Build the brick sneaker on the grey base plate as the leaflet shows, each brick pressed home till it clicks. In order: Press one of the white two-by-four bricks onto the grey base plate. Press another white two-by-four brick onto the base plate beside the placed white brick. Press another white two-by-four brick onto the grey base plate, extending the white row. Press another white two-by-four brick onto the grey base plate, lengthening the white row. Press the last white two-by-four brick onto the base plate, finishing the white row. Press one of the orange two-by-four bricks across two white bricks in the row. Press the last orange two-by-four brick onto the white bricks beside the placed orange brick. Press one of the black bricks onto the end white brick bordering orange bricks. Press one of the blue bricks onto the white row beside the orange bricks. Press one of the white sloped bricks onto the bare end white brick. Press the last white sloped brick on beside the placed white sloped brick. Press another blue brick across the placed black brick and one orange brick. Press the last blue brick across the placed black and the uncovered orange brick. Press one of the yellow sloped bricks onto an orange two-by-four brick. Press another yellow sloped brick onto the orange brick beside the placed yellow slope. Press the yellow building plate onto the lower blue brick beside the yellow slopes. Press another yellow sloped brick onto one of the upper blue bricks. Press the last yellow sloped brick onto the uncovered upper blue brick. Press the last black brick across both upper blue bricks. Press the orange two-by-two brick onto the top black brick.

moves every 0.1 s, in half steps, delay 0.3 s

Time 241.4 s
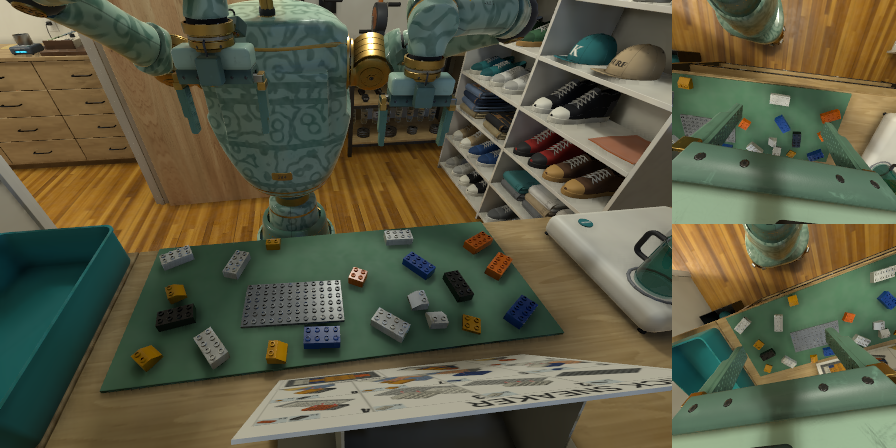C540 R454559379499600500600501502110e385507398 L539573398500600500600500503110e594524445

hold
B502501502
B507503507
L500500500 B513506514
B518509520
B521510523
R501498502 B521511523
B519510521
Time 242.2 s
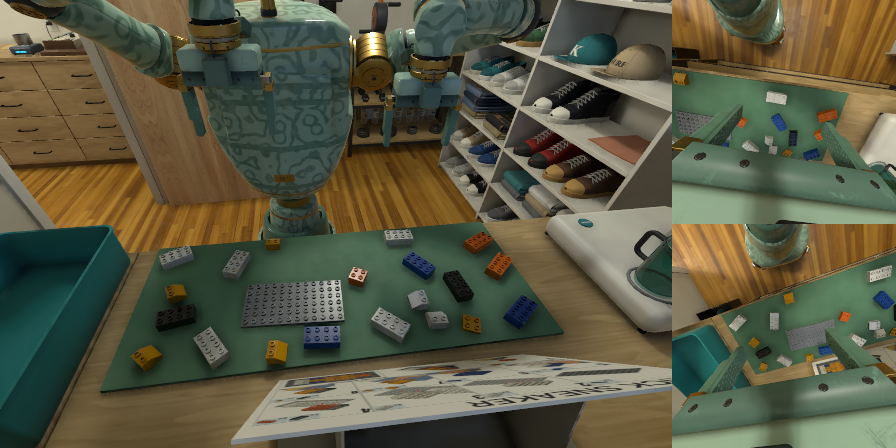C540 R459559376499600500600501504110e388507394 L543573396500600500600500505110e596524445

B516508517
B510504511
hold
hold
hold
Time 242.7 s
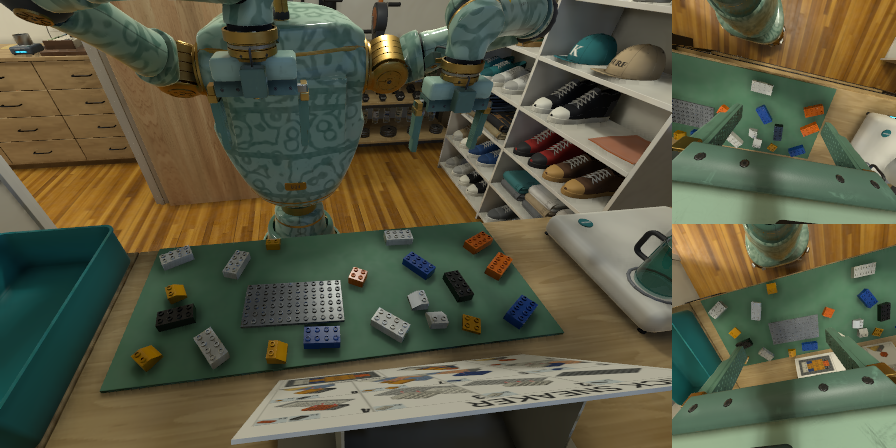C540 R473559366499600500599501512110e401507378 L555573393499600500599501513110e604524446

hold
hold
hold
hold
R497508497500504500468 L491508499500500500468
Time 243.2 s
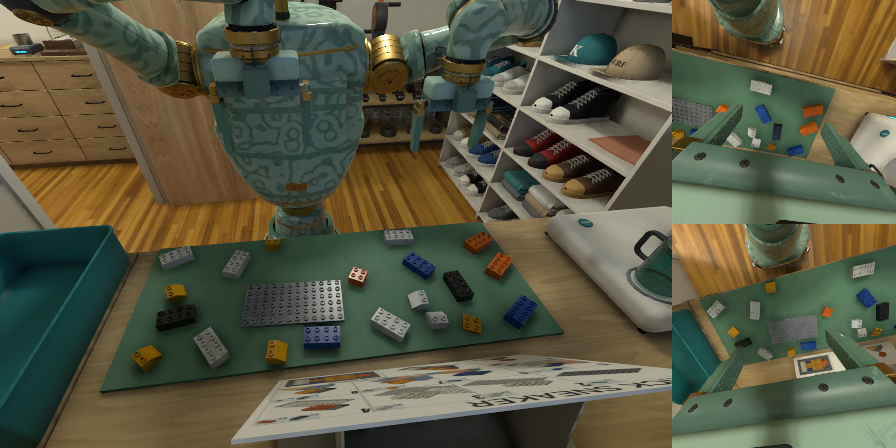C540 R473559366499600500599501512110e402507377 L555573393500600500599500513110e604524446

R493522486500508500500 L480522492500502500500e500508477
R482546468500516500500 L460542485e495514451
R472566453500526500500 L443560479500504500500
R464576443500532500500 L437570474500506500500
R463576439500534500500 L440574477
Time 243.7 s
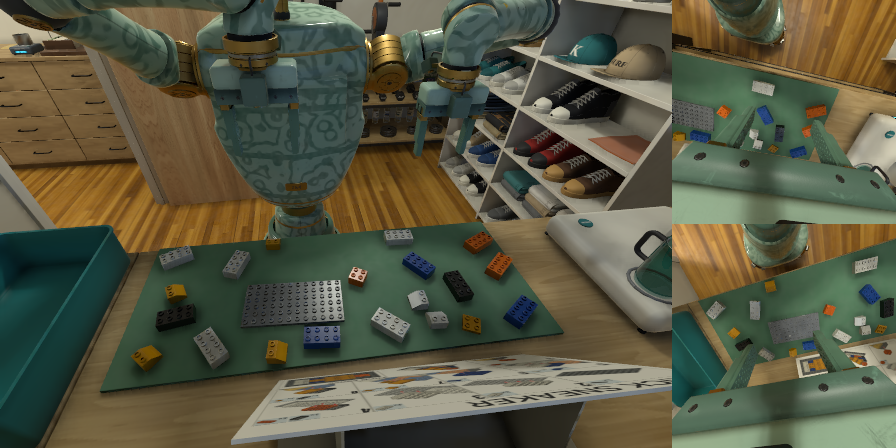C540 R472562364499600500600501508078e401508376 L552576392500600500599500512078e604524444

R463576439499534498500 L459578487
R464576439497534499500 L479580495499502503500
R462576437498536501500 L493582498
R464576437498536501500 L498582501
R462576437500534500500 L501580502
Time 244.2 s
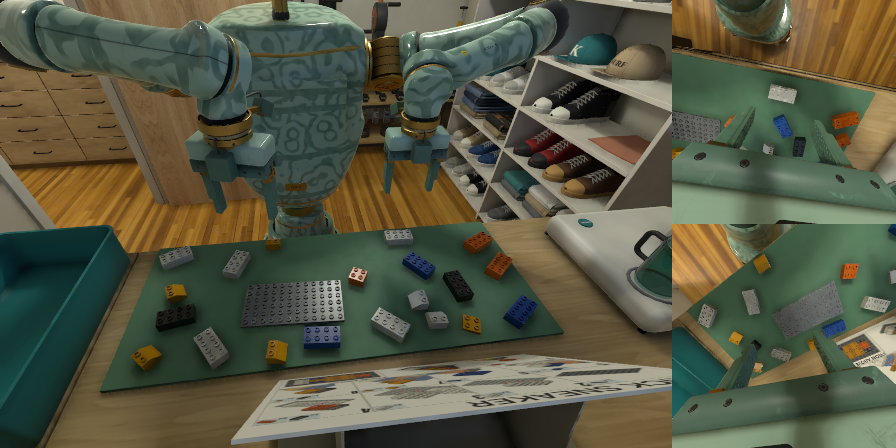C540 R463582348500600501598500478078e396520371 L539596386501600500600499510078e598525425

R463576439500534500500 L500574500
R463576439497534499500 L500554500
R464576439497534499500 L501532502
R465574440498532501500 L499512503
R470572447498530501500
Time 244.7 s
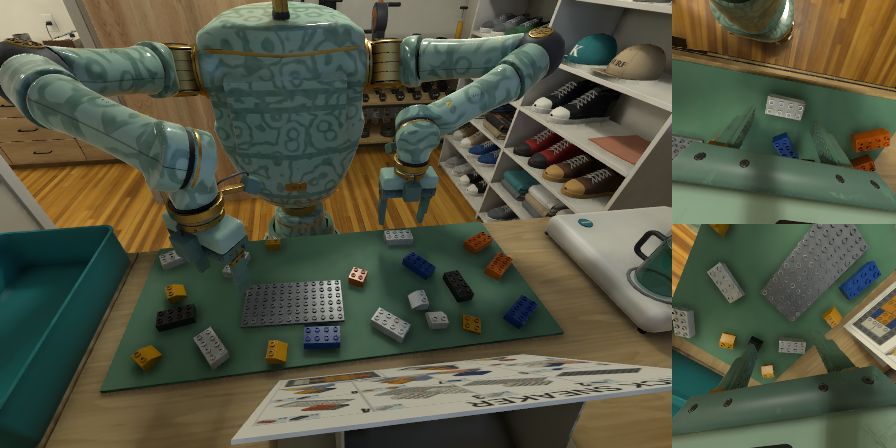C540 R453603331500600501586501448078e393533367 L538618386500600500600500509078e598536418

R478554463498522501500
R488532479497512499500
R497512492
hold
R501498502500500500500
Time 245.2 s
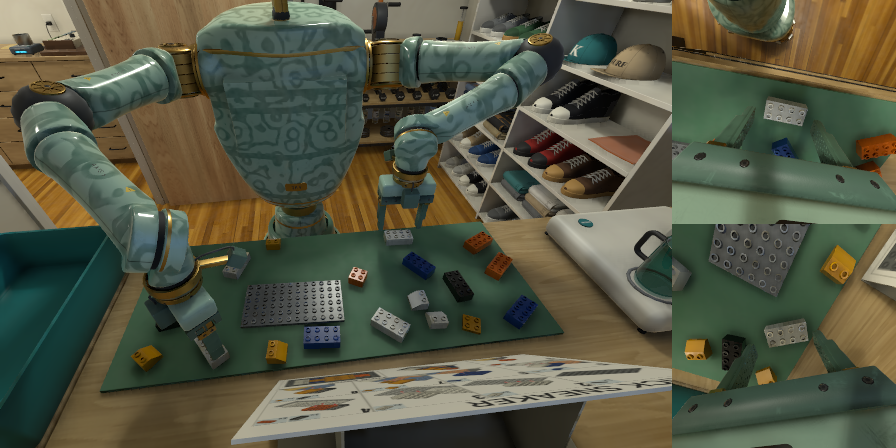C540 R446621318500600500570500428078e395546365 L538620386500600500600500509078e598539417

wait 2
R503500501
R505504502
R508510504
R508514504
R503518503
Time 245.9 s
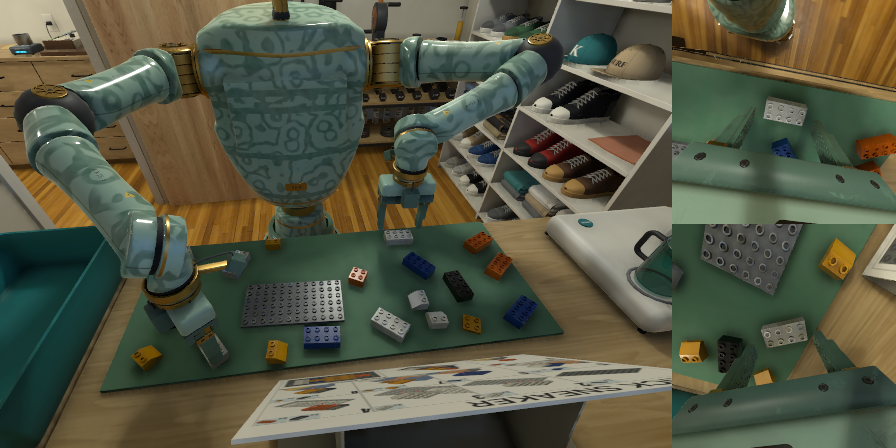C540 R446621317500600500569500428078e395547365 L538620386500600500600500509078e598539417

R501522502
R498520501
R498514501
hold
R501500502
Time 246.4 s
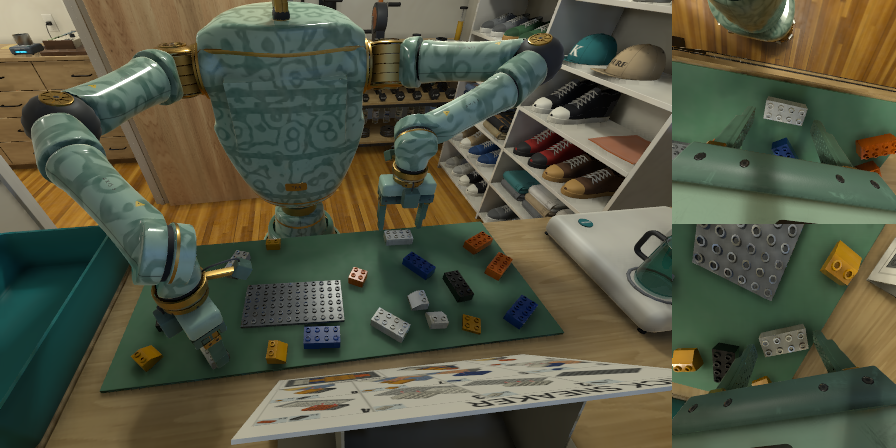C540 R447626318500600500569500428078e397550365 L538620386500600500600500509078e598539417

hold
hold
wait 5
R500498500500500500460
R500498500500500500460
R499498503500500500460
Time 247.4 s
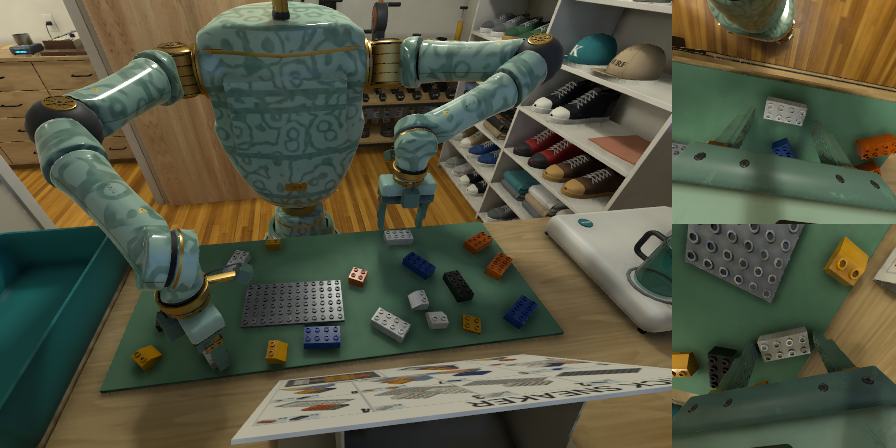C540 R447628318500600500569500428078e397551365 L538620386500600500600500509078e598539417

R499498503500500500490
R501496502500502500490
R507494506500504500490
R516484515500512500500
R527474526500522500500
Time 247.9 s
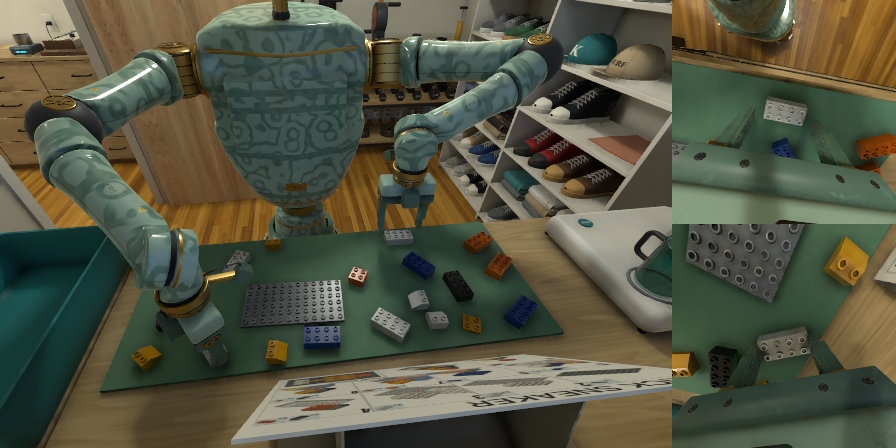C540 R447628318500600500569500428063e397551365 L538620386500600500600500509078e598539417

R537468535500528500500
R543472542500532500500
R546478545502536499500
R546490545502536499500
R546498545500536500500
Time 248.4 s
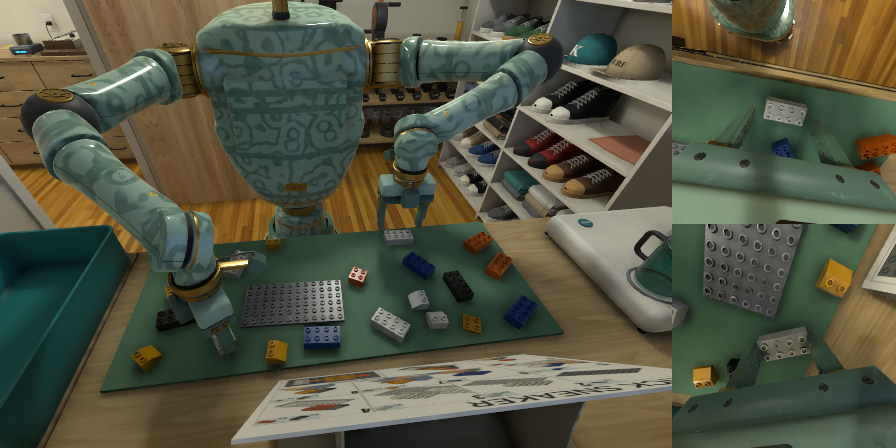C540 R452623323500600500558500418063e397548365 L538620386500600500600500509078e598539417

R546502545500536500500
R544502543502534499500
R541502540502532499500
R533502532500526500500
R520502520500516500500
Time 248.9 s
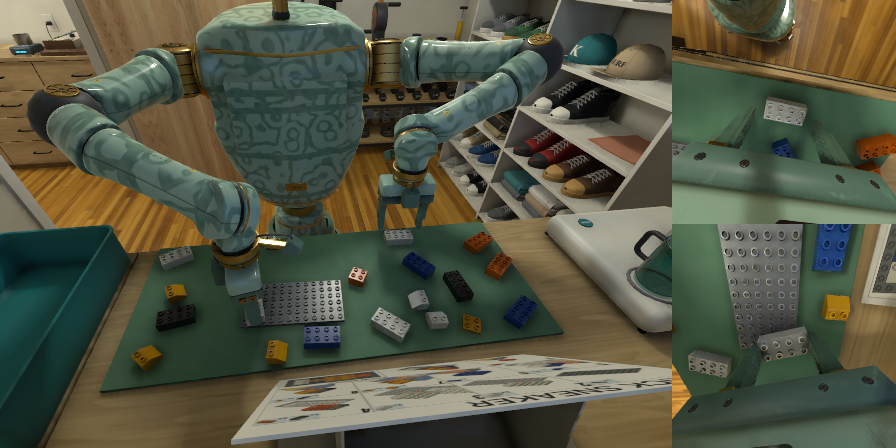C540 R464621335500600500528500404063e401547364 L538620386500600500600500509078e598539417

R510500509
R503500503500502500500
hold
hold
hold
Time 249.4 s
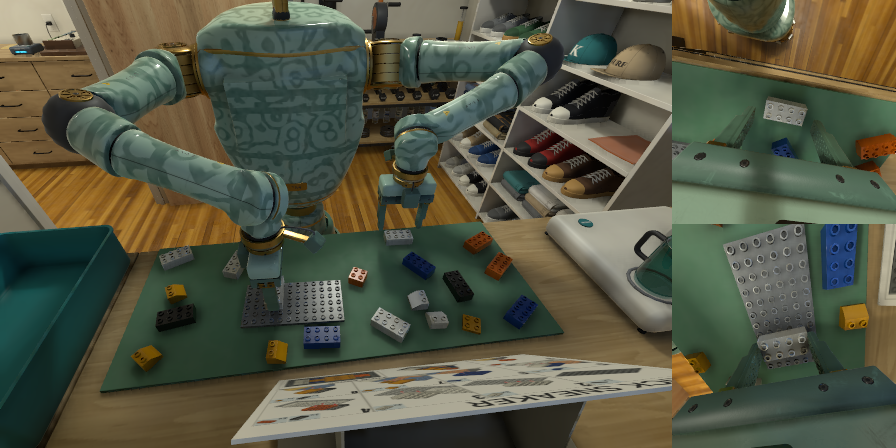C540 R472621342500600500509500400063e405548364 L538620386500600500600500509078e598539417

R499510498499500498500 L502508499
R500520496 L504520499
R501520497 L502528499
R501514502498500501500 L500532500
R498506501 L501526502
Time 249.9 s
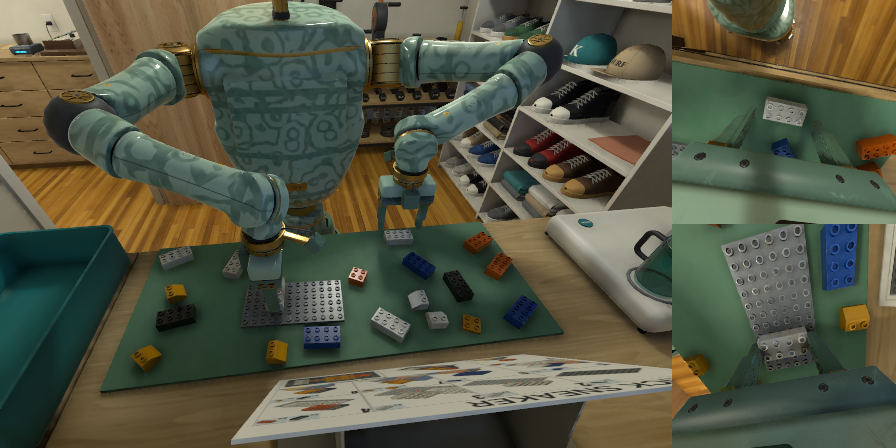C540 R472623341500600500508500400063e405549364 L539621386500600500600500509078e598539417

R497502499 L501516502
L498508501
R503502501
R503514501
R500526500
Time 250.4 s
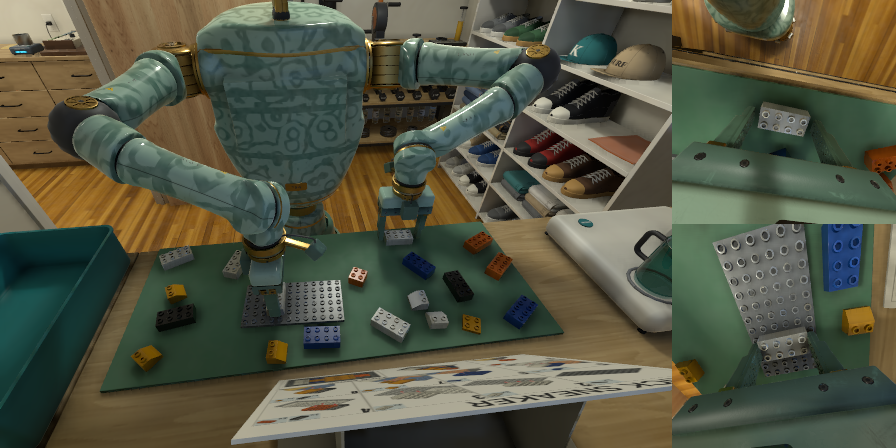C540 R472625341500600499508499400063e406551364 L539628386500600500600500509078e598543416

R498528501 L502500499
hold
R498512501
R498502501
R498500501
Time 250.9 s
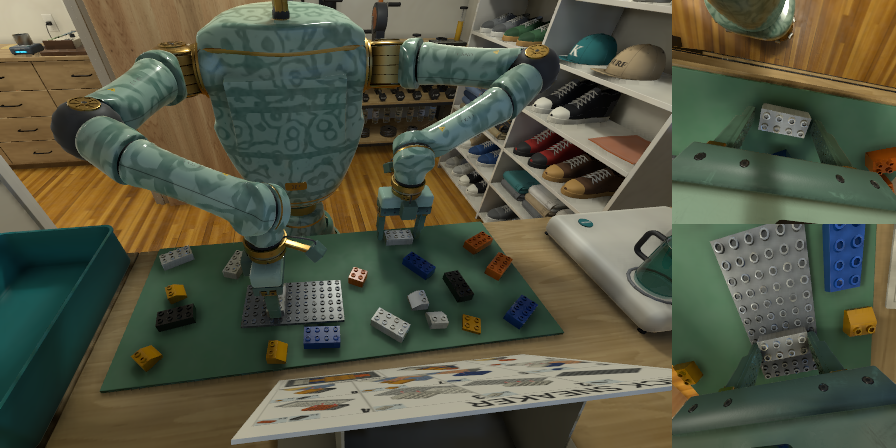C540 R472626341500600499508499400063e406552364 L539628386500600500600500509078e597543416

hold
hold
hold
R500498500500500500515 L500500500500500500460
L500500500500500500460
L498498501500500500460
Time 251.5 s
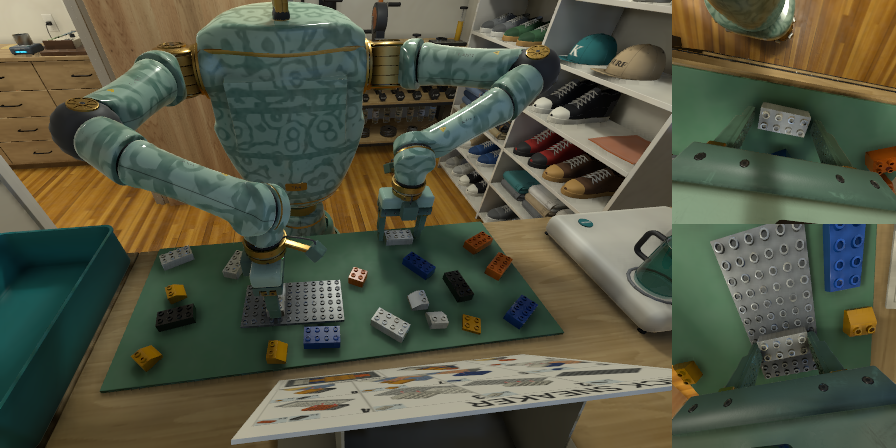C540 R472626341500600499508499400063e406551364 L539628386500600500600500509078e598543416

L499498503500500500490
R499498503 L501498502500500500490
R499488503 L500488500500500500490
R497474503500502500500 L497472497500502500500
R482456509500510500500 L486454492500510500500
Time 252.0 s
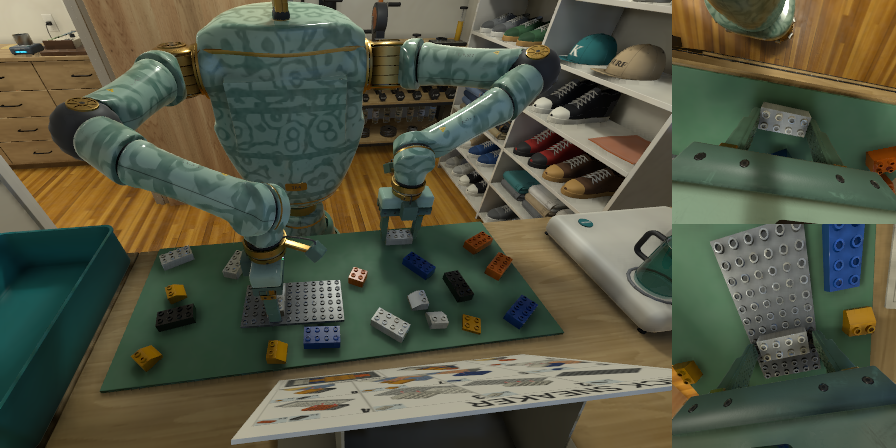C540 R472626341500600499508499400078e406551364 L539628386500600500600500509062e597543416

R466444517500518500500 L475446484500520500500
R446456527502526499500 L462460472500530500500
R432480534502534499500 L453482464500536500500
R426496536500538500500 L450496463500538500500
R426498536501538502500 L450498463500540500500
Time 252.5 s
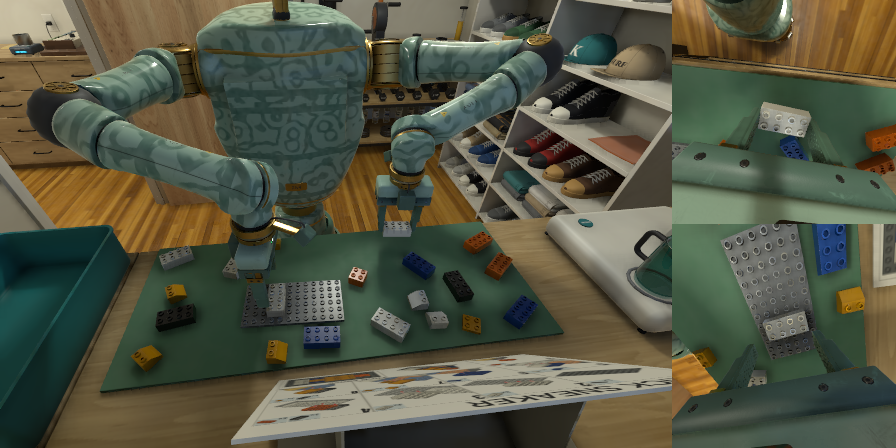C540 R467616343500600499499499400078e401546364 L535618383500600500600500499062e596538415

R425498539503538501500 L450500463500540500500
R425500539502536499500 L450500463498538501500
R425502539502536499500 L449500461498538501500
R425502539501538502500 L449498461498540501500
R425506539501538502500 L450498463500540500500
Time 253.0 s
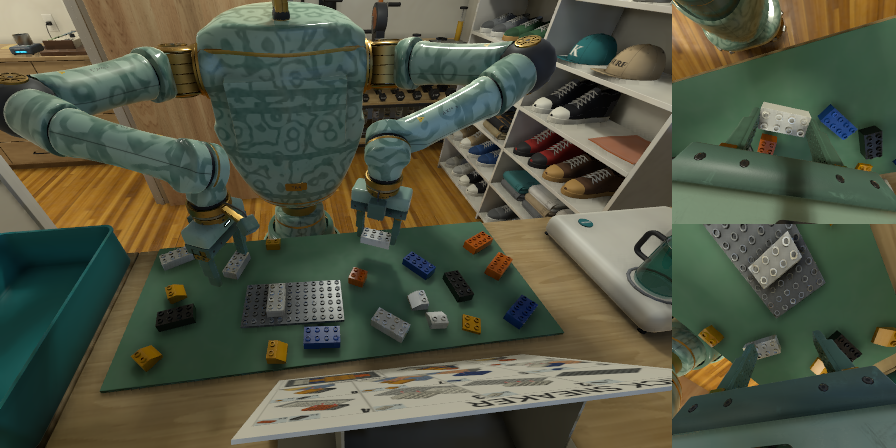C540 R447615353500600499465500406078e381545370 L522617372500600501593500463062e585537401

R425510539501538502500 L450498463500538500500
R425516539503536501500 L450500463498538501500
R426518536502536499500 L449500461498540501500
R430518535500534500500 L449500461499540503500
R437514532501532502500 L450502463499538503500
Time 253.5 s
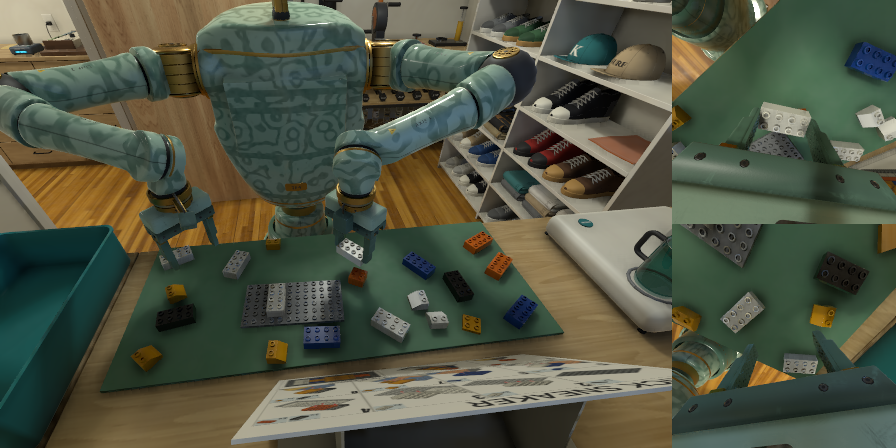C540 R427617363500600499435500424078e361547382 L509617361501600501574500433062e572539391

R456510525501522502500 L450502463498538501500
R477504513501512502500 L449502461498538501500
R491502505 L449502461498540501500
R498500501500502500500 L450502463498540501500
L453500464498538501500
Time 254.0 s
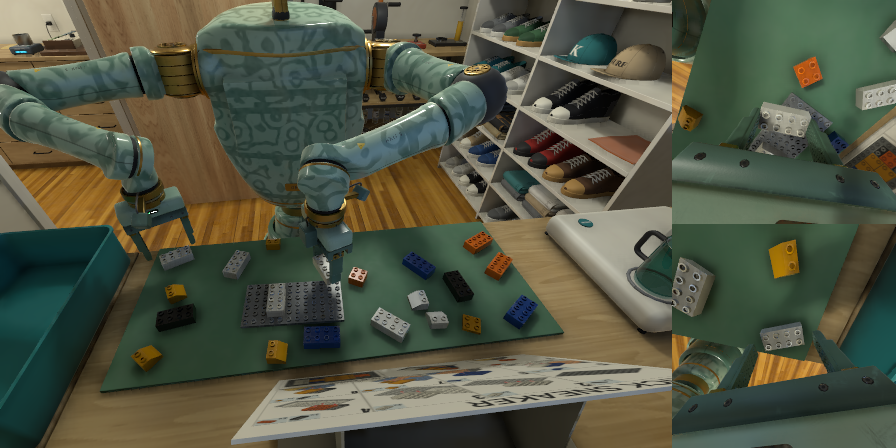C540 R411621370500600500418500443078e347550397 L495618351500600500545500410062e559544383

L456498467498534501500
L469500475498524501500
L484500487498512501500
L494500496
L498500501500502500500
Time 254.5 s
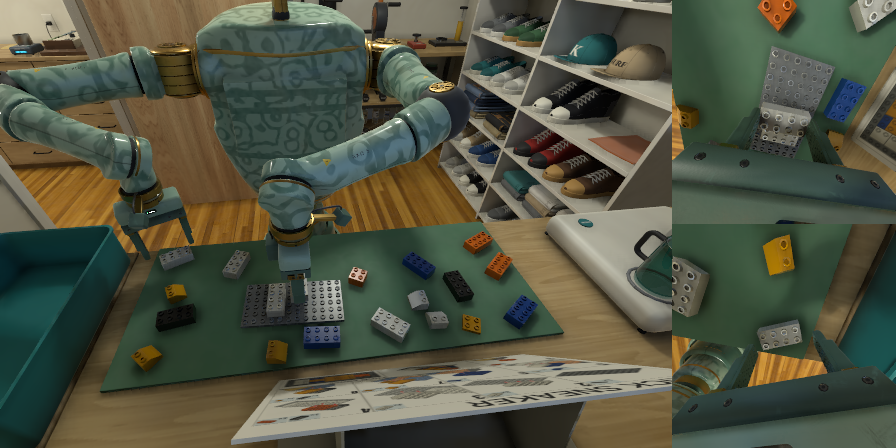C540 R411621370500600500417500445078e346550398 L483618341500600501512501401062e544550379

hold
L500498500
R501500502 L500500500
R503506503 L499512503499498498500
R508516504 L499524503499498496500
R507526502 L496528501
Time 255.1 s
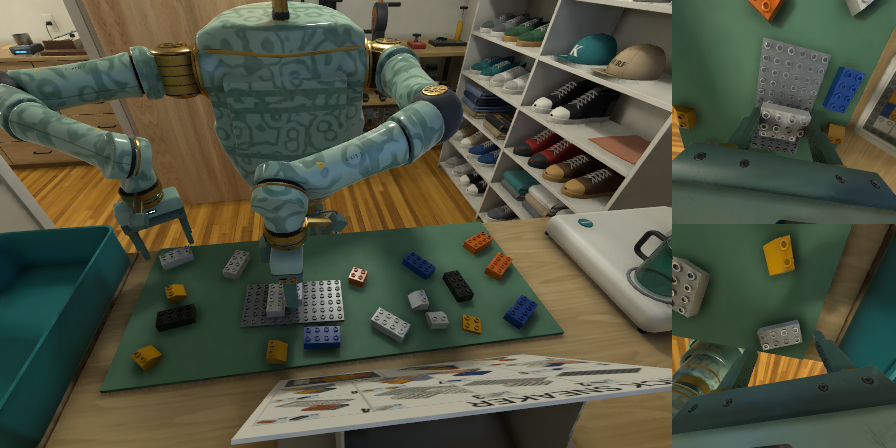C540 R411621370500600500417500445078e346550398 L482619340500600500508500400062e542551379

R503528501 L496524501
R501522502 L500518500
R501516502 L500514500
L498506501
R501502502 L497502503
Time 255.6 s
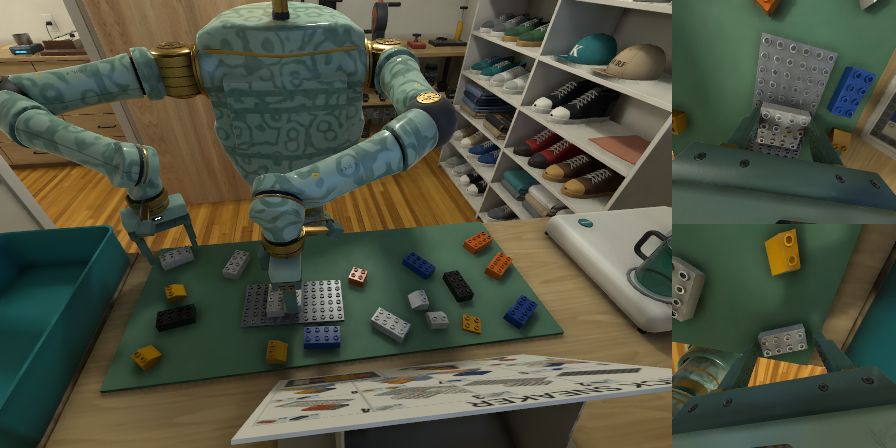C540 R412626370500600500417500445078e347552396 L481624340502600500509500400062e540554379

L498502501500500500500
L501504497
L501514497
L500526500
L500528500
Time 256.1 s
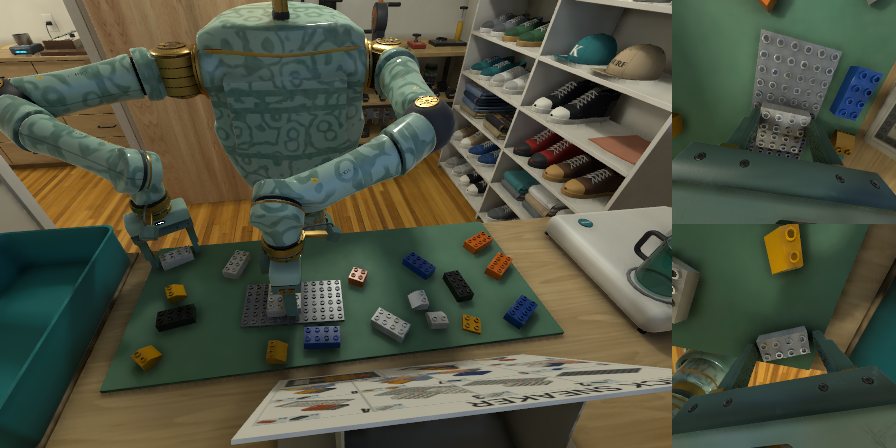C540 R412628371500600500417500445078e347553396 L481626340502600500509500400062e539555379

hold
L500512500e497498499
L501502502
L501500502
hold
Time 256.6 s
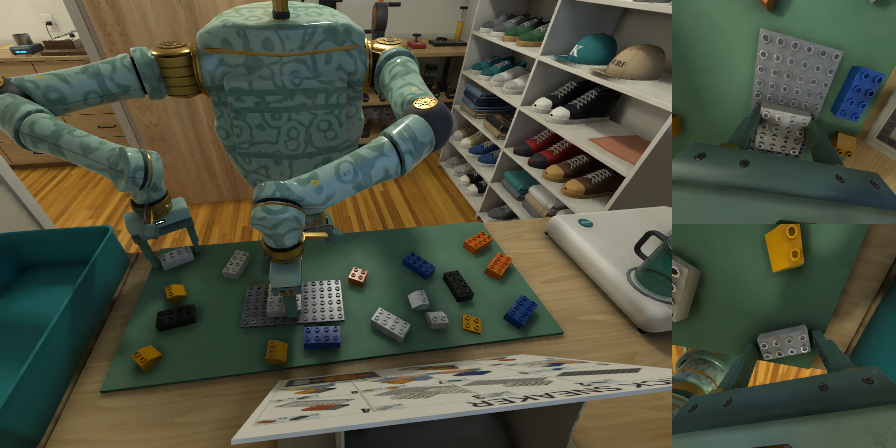C540 R412628371500600500417500445078e347553396 L481627340501600500509500400062e539556379

L500498500
hold
R500500500500500500460 L500500500500500500515
R500500500500500500460
R500500500500500500460
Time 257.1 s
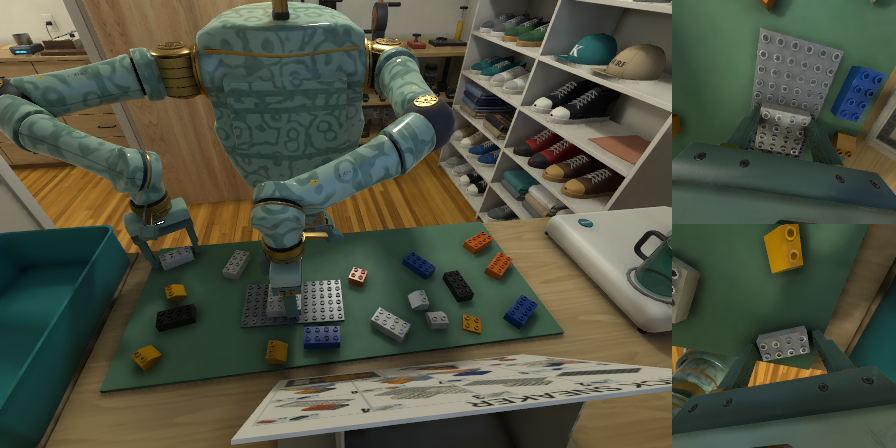C540 R412628371500600500417500445078e347553396 L481627340501600500509500400062e539555379

R501500502500500500490
R503498501500500500490 L501496502
R506486498500496500490 L501488502
R514472491500490500500 L504478499500498500500
R533460479500480500500 L516468496500492500500
R551454470500470500500 L530466493502484499500
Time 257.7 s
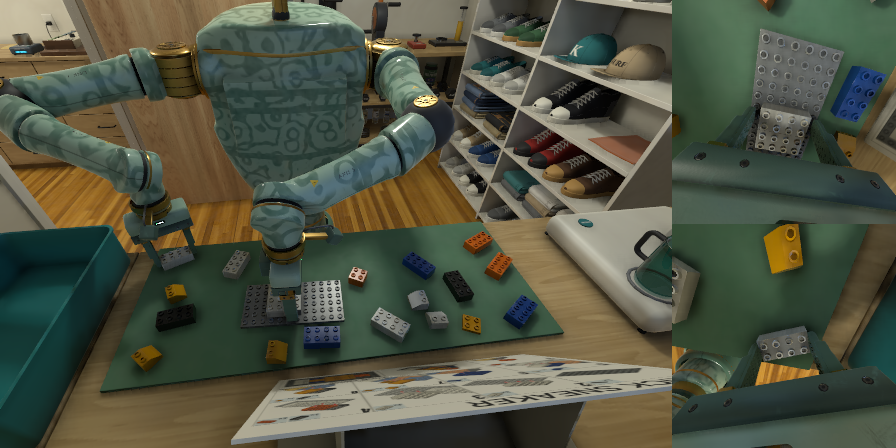C540 R412628371500600500417500445063e347553396 L481627340501600500509500400077e539555379

R563468464500464500500 L546476485500476500500
R565488461500462500500 L558492483500468500500
R566498460500462500500 L561498481500464500500
R566498460499460498500 L563498481500464500500
R565498461499460498500 L563498481500464500500
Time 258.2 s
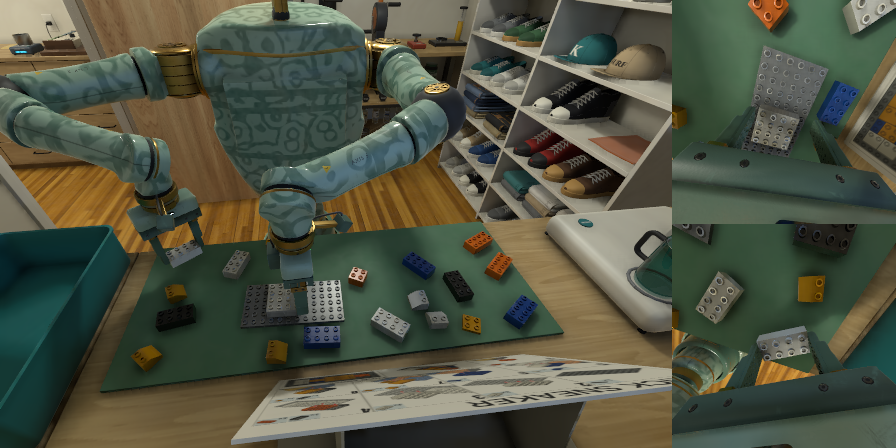C540 R422619365500600500430500428063e355549387 L487620338501600500520500402077e544550379

R565498461499462498500 L565500480500464500500
R565500461498462501500 L565500480500464500500
R565502461498460501500 L565502480500464500500
R565502461499460498500 L565502480498464501500
R565502461499462498500 L563502481498466501500
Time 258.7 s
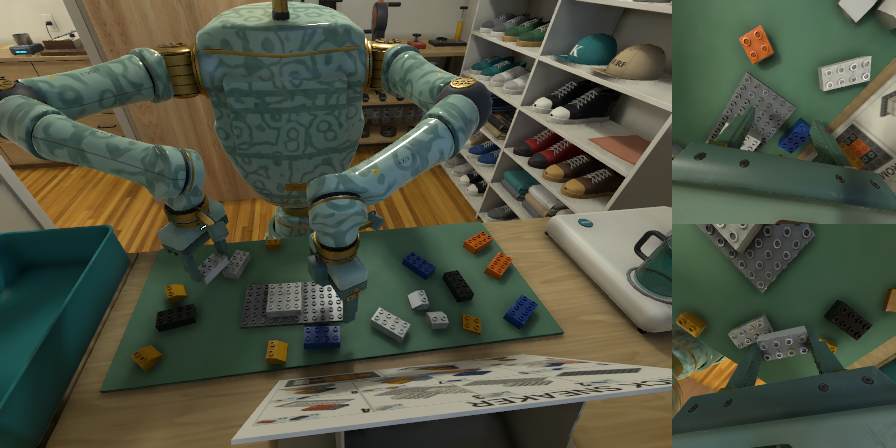C540 R439619354500600501460501408063e372548374 L504619333501600500551500414077e555549382

R561502464499464498500 L560502482500466500500
R556502466499466498500 L554502484500470500500
R538502477497476499500 L536502489500480500500
R521500488498486501500 L521500494500488500500
R509498495
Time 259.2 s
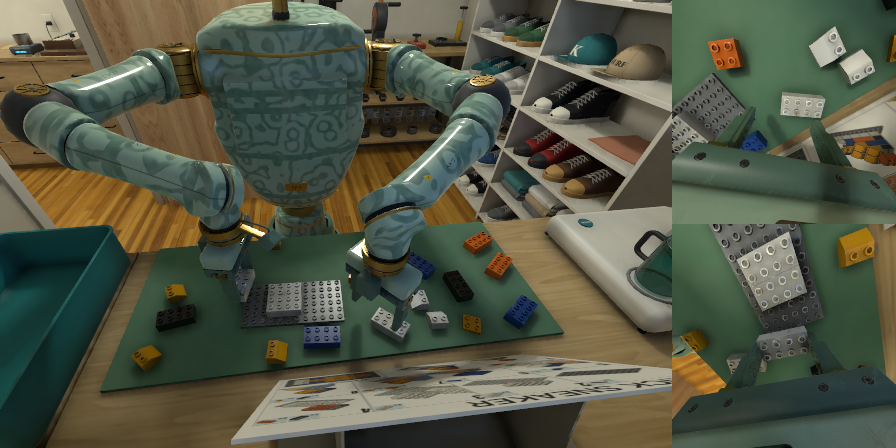C540 R457620344500600501495501400063e391548366 L521620328500600500576500435077e563549385

R502498499500498500500
hold
hold
hold
hold
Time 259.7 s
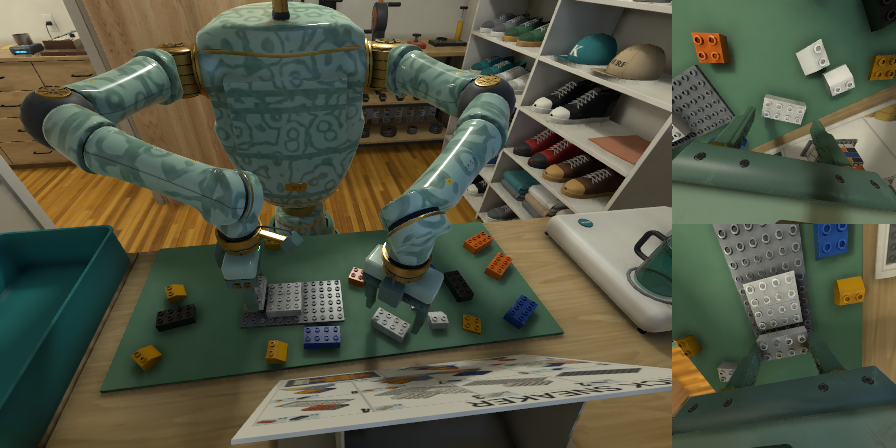C540 R463620340500600500508500400063e397548365 L527621327500600500583500444077e565549386

hold
L499498503
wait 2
L500498500
R500500500 L500500500
R500506500499500498500 L501508502
R503514501 L501516504
R503520501 L501526504
R503520501 L501530504
R501518502 L501526502e498508501
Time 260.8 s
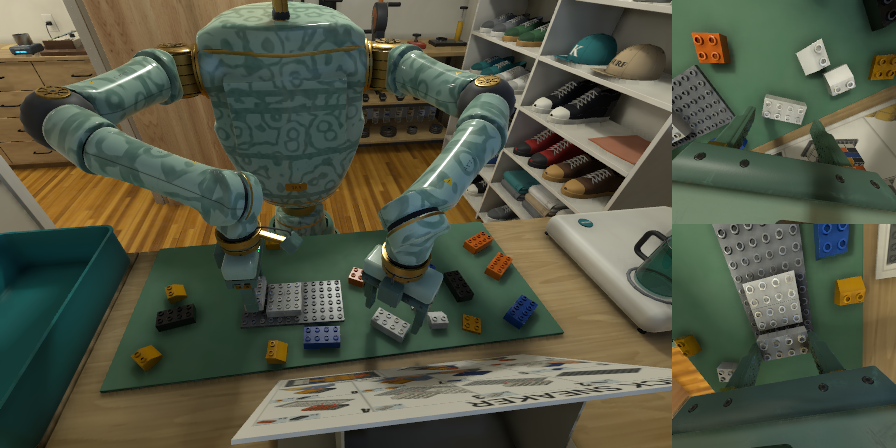C540 R463621340500600500508500400063e397548365 L527621327500600500583500444077e565549386

R501514502 L498516501
R503506501 L498506501
R504502500
R503502501
R500504504
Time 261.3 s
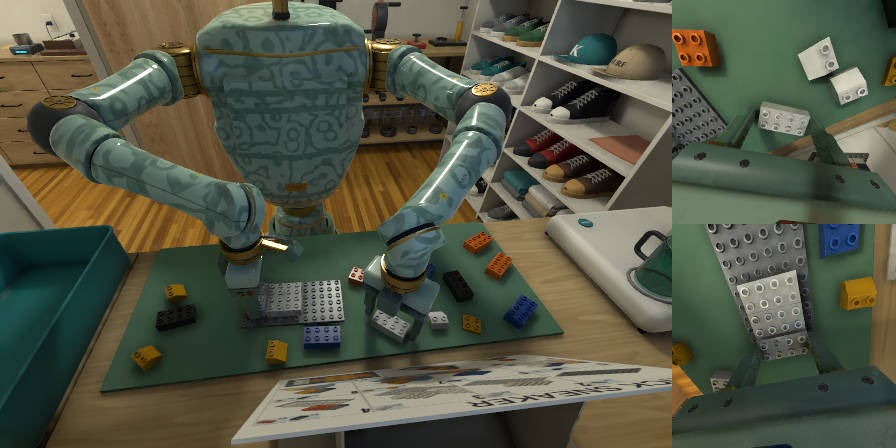C540 R463625340501600500508500400063e398551365 L527628327500600500583500444077e564552386

R500516504
R499528503
R499528503
hold
R499512503
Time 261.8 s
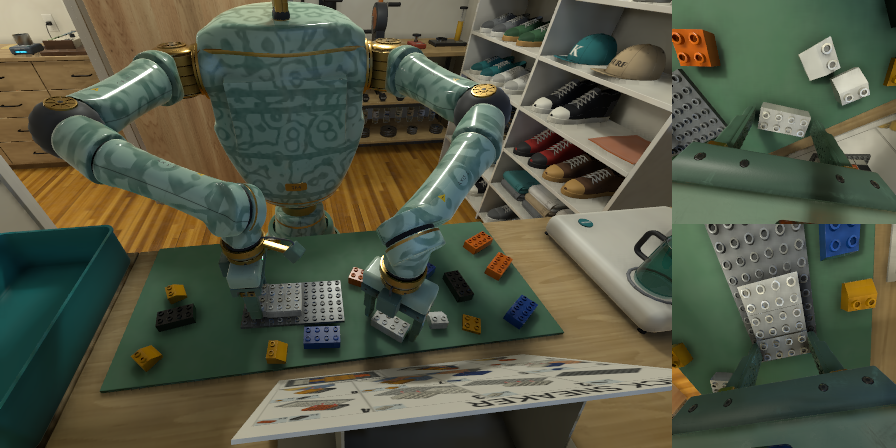C540 R464626340501600499508499400063e398551365 L527628328500600500583500444077e564552386

R499502503
R499500503
hold
hold
hold
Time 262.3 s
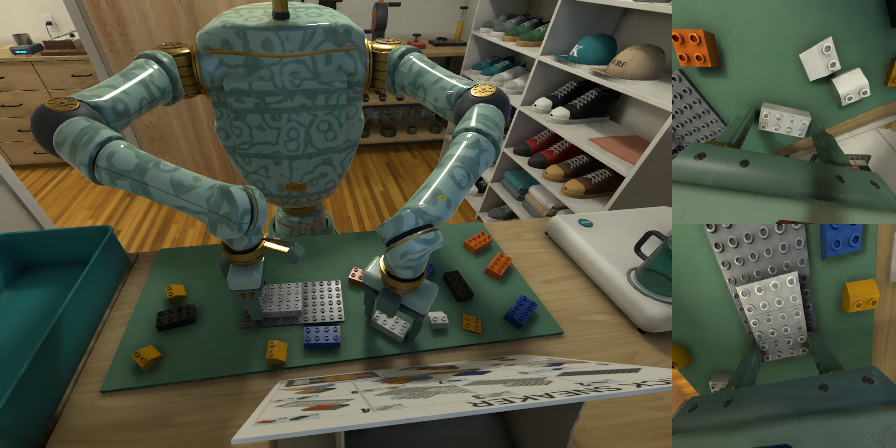C540 R464626340500600500508500400063e398552364 L527628327500600500583500444077e564552386

R499500503500500500515 L500500500500500500460
L501500502500500500460
L499500503500500500460
R500498500 L499498503500500500490
R500496500 L500498500500500500490
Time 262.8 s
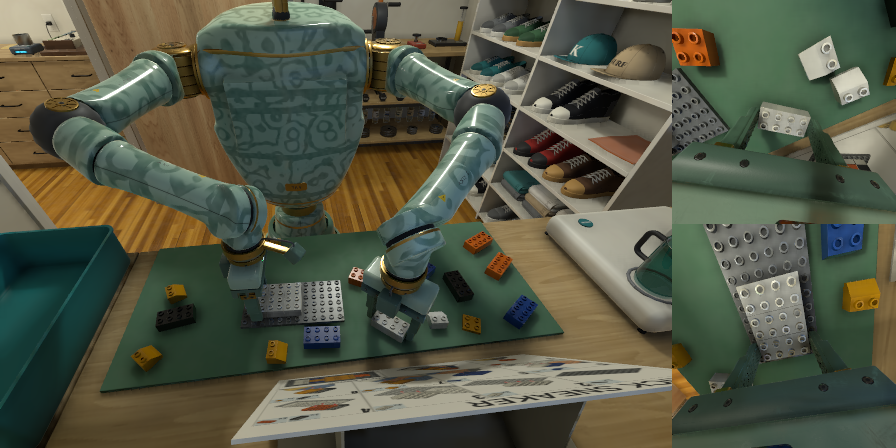C540 R463627340500600500508500400078e398552364 L527628327500600500583500444062e564552386

R500488500 L500496500498500501490
R501476502 L496492501500502500500
R496452506 L489482506500508500500
R488434513500504500500 L478472510500516500500
R471436530500512500500 L464464518500524500500
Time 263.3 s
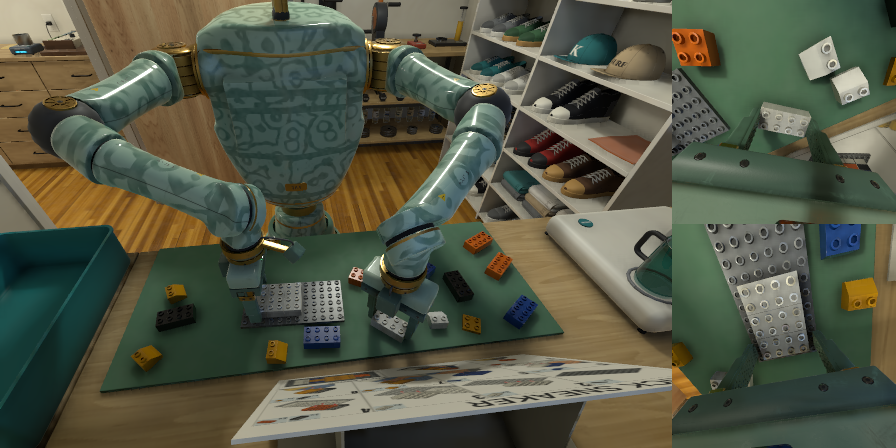C540 R463625340500600500508500400078e398551365 L527628327500600500582500443062e565552386

R450452549500520500500 L452464520500532500500
R434472563502524499500 L448472521500536500500
R430490571502526499500 L448484521500536500500
R432502570501528502500 L448492521500536500500
R438504563501524502500 L448496521500536500500
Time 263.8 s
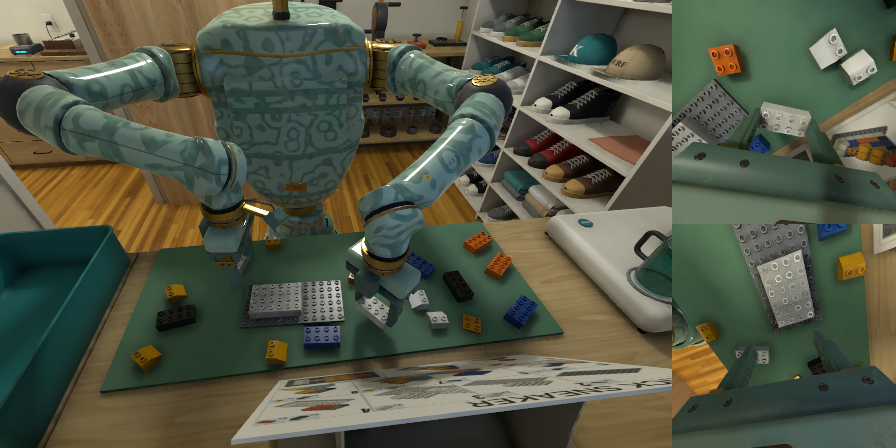C540 R455611348501600499498499400078e389543367 L518620331500600500569500428062e563548385

R457504544503516501500 L448500521500536500500
R475504524503510501500 L447502524500536500500
R491504510 L448502521500536500500
L450502521500536500500
L452502520500532500500
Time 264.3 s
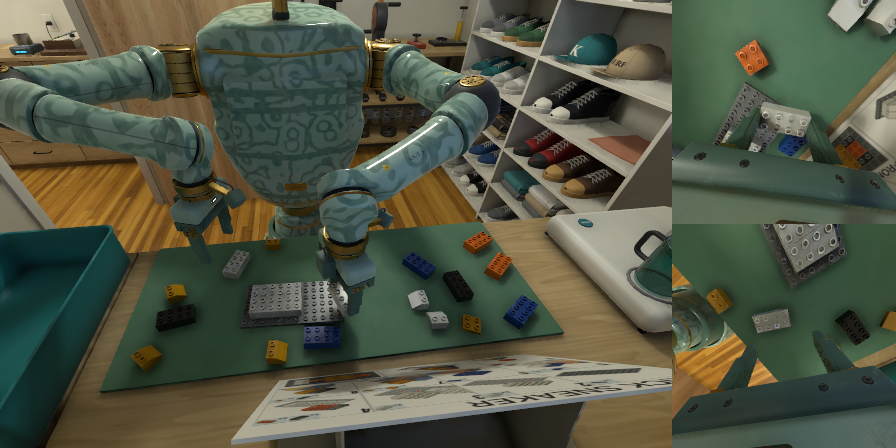C540 R440611362501600500478500402078e371543375 L504619336500600500541500409062e558548383

L456502519500528500500
L469502514500520500500
L484502508500512500500
hold
hold
